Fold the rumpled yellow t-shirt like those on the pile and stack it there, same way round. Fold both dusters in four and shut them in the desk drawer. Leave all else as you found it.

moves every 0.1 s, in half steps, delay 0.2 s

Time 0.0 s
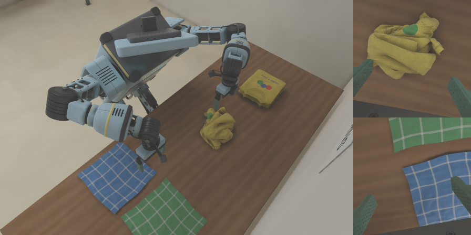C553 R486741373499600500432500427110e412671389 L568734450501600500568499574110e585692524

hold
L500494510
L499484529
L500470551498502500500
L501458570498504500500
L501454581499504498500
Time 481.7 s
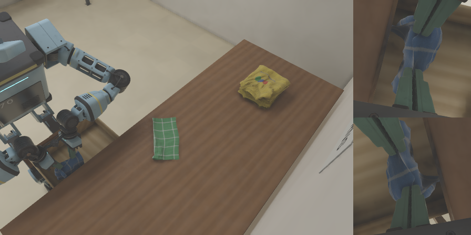C553 R380780382531595509568485429002e301740332 L392780395492595468425515564003e440730475

Le504494499
hold
hold
hold
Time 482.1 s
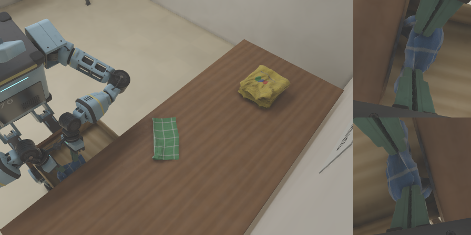C553 R381781381531595509568484429002e302740332 L393780394493594468424516563003e441729475

hold
hold
R500498500
hold
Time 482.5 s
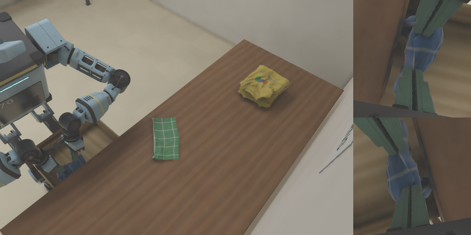C553 R381781381531595509568484429002e302740332 L393780394493594468424516563003e441729475

hold
hold
hold
hold
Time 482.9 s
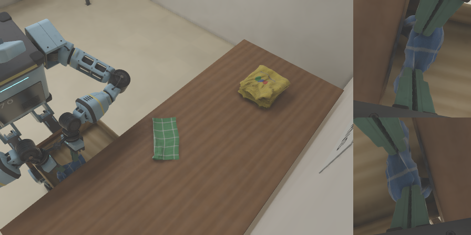C553 R381781381531595509568484429002e302740332 L393780394493594468424516563003e441729475

hold
R500502500 L500502500
R500506498 L500506500
R500512498 L502512499
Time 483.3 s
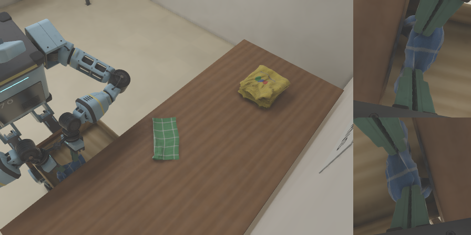C553 R381781381531595509568484429002e302740332 L393780394493594468424516563003e441729475

R498518501 L500518502
R495522505 L495520505
R489520510 L489518510
R485518513 L484516515
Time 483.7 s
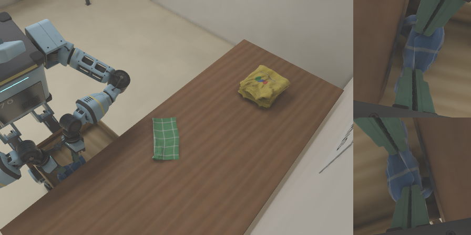C553 R380784382531595509568484429002e301741333 L393784394493594468424516563003e440731475

R482516514 L484516517
R482518516 L484518517
R482518516 L484520517
R484520515 L484518517
